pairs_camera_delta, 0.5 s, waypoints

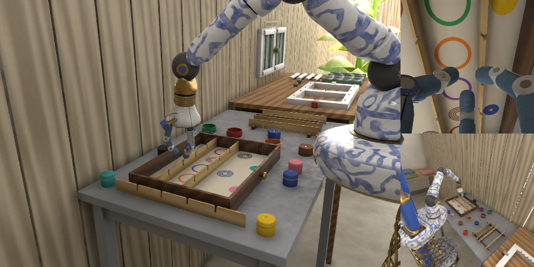R -51 51 988, -5 90 43, -48 -40 78, 22, tips 0 -19 147, 17 9 147, -17 10 146. Base. Camera 458, -2 -95 -32

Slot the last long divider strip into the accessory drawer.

position x=-10 y=+27 z=-83 rotation rx=+12.0 ry=+32.5 rz=+13.2 grip=+1 thumb thumb_x=+0 thumb_y=+0 thumb_z=+0 index index_x=+0 index_y=-1 index_z=+0 middle middle_x=+0 middle_y=+0 middle_z=+0 | base forward=+0 left=+0 turn_left=+0.0
